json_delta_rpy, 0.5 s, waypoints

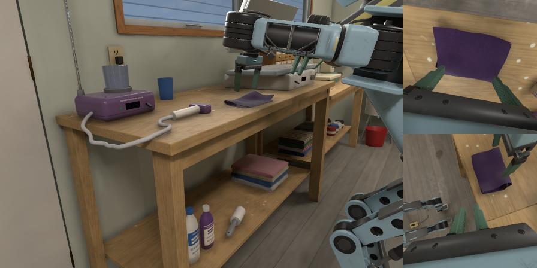R 391 -74 978, 18 48 -86, 98 -12 14, 20. L 544 60 928, 16 -2 -99, 11 99 0, 110. Camera -20 1035 1064, 61 -74 -28, -78 -63 -4

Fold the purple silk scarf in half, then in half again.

{"right": {"position": {"x": -0.1, "y": -0.1, "z": 0.0}, "rotation": {"roll": -0.2, "pitch": -0.4, "yaw": 0.1}}, "left": {"position": {"x": 20.8, "y": -1.6, "z": -7.5}, "rotation": {"roll": 0.9, "pitch": 5.9, "yaw": -0.1}}}
